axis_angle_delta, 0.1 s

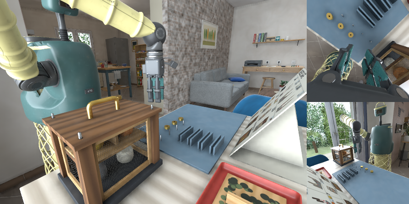R 684 -42 175, 1 -1 -100, 22 -97 1, 36. Base. Camera 970 -546 328, -49 82 -29, 86 50 -3

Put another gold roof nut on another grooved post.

position: 0.9 2.0 -2.8; rotation: 0.00 0.00 1.00 20.0
base: 0.0 0.0 0.0
